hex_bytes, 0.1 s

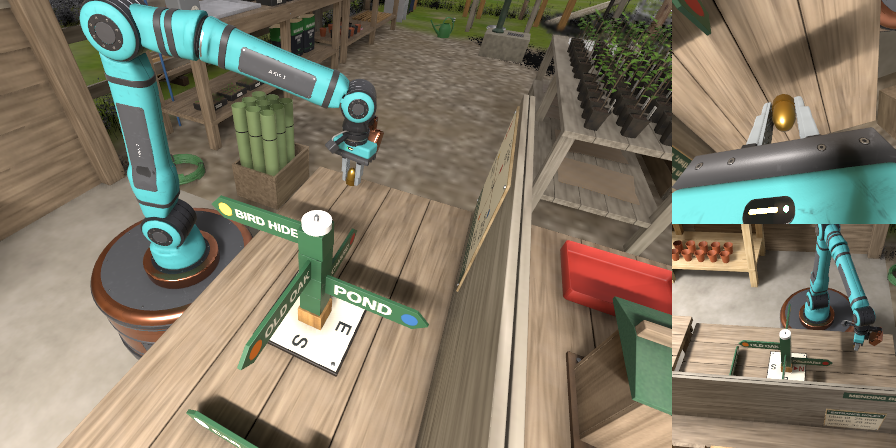R 72 547 793, 0 100 1, -83 0 56, 29. Camera 712, 3 68 74, 100 -5 0

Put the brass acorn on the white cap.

8F07CB74E7FD7F7737FFF
